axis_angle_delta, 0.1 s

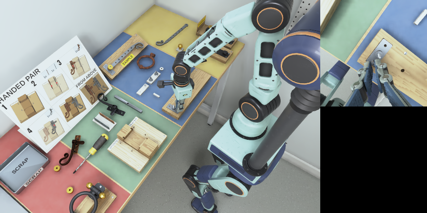R 310 91 54, 0 0 -100, 85 -52 0, 8. Base. Camera -68 633 1045, 37 -41 -83, -74 -67 -1

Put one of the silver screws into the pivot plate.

position: 0.0 0.0 -0.1; gripper: 0.0
base: 0.0 0.0 0.0
